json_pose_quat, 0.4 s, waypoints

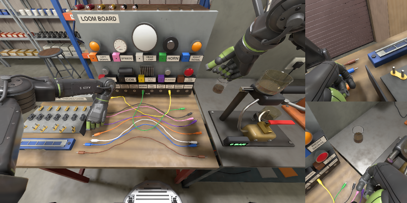R 437 -195 317, 27 56 -78, 41 -80 -44, 11, tips 18 28 106, 17 65 107, 6 44 74, -10 40 66, -21 39 60. L 403 304 27, -10 35 -93, 99 -2 -11, 28, tips 15 -12 118, 17 -67 107, 7 -43 73, -10 -40 66, -21 -39 59. Base. Head 0 47. Camera 103 0 530, 68 0 -73, 0 -100 0
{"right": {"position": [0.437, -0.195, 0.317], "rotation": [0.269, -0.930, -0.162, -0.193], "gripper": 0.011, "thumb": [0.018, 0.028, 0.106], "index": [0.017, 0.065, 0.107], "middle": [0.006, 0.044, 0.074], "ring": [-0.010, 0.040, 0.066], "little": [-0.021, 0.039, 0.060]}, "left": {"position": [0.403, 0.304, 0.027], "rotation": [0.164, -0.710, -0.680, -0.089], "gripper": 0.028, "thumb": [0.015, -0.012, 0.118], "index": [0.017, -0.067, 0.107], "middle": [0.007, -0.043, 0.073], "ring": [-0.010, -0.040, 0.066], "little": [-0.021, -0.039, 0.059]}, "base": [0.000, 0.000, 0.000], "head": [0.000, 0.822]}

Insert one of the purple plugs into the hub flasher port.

{"left": {"position": [0.415, 0.298, 0.022], "rotation": [0.148, -0.686, -0.702, -0.121], "gripper": 0.016, "thumb": [0.017, -0.024, 0.107], "index": [0.017, -0.066, 0.108], "middle": [0.007, -0.043, 0.074], "little": [-0.021, -0.039, 0.060]}, "head": [0.002, 0.821]}
